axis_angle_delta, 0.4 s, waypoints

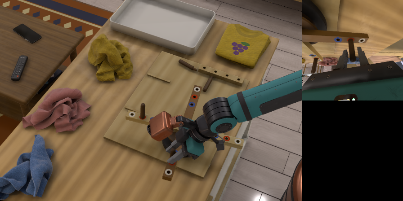R 797 192 130, 57 12 -81, -20 98 0, 30. Camera 788 1028 1348, 6 -65 -76, -99 -11 2

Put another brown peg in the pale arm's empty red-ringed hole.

position: -1.1 -0.8 3.0; rotation: 0.83 0.52 -0.19 0.3; gripper: 3.8
